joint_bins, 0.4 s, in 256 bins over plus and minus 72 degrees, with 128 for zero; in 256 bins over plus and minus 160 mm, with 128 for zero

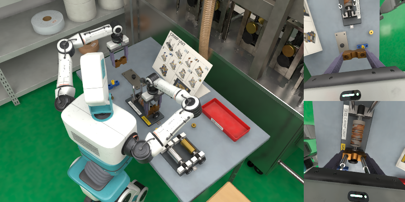R joints 106 18 -105 98 -76 78 5, 427 -36 76, 0 0 -100, 95 -31 0, 84. L joints 123 39 -114 74 114 -95 102, 533 289 219, 0 0 -100, -95 31 0, 84. Torso joints 337. Base. Camera -440 -624 1422, 53 36 -77, 57 -82 0

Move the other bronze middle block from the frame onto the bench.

135 129 135 126 136 137 126 147 128 128 128 128 128 128 128 147 128 128 128 128
